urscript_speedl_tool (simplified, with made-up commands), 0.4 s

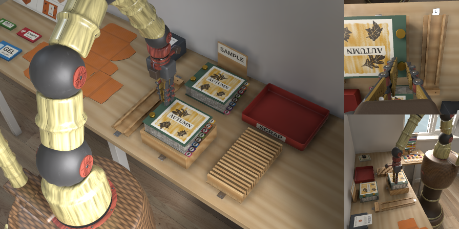R -112 1142 1099, 0 100 0, -79 0 61, 19. Base. Camera 2075, -6 75 66, 100 8 0

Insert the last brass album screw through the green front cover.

speedl(in_tool([-0.004, 0.002, 0.015, 0.00, 0.00, 0.00]), a=5)
rq_move(232)
set_base([0.000, 0.000, 0.000])
